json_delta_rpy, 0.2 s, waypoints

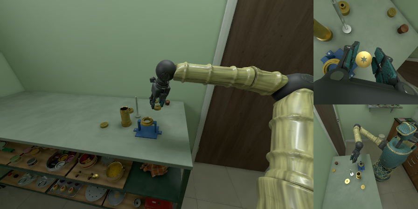R 662 -207 135, 46 2 -89, 6 -100 0, 45. Base. Head -19 28. Camera 137 -30 422, 84 -28 -47, -32 -95 0

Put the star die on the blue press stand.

{"arm": {"position": {"x": -29.4, "y": 37.0, "z": 19.7}, "rotation": {"roll": 0.0, "pitch": 0.0, "yaw": 3.5}, "grip": 0.31}, "head": {"pan": 0.1, "tilt": 0.0}}
